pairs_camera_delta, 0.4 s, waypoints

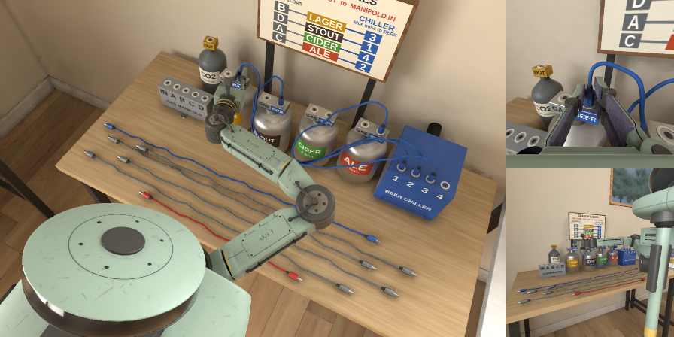R -41 -299 1255, 24 -75 61, 97 20 -14, 15. Base. Camera 1950, 1 -52 -85

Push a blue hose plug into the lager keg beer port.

position x=+0 y=+0 z=+0 rotation rx=+0.1 ry=-0.1 rz=+0.0 grip=+12 | base forward=+0 left=+0 turn_left=+0.0
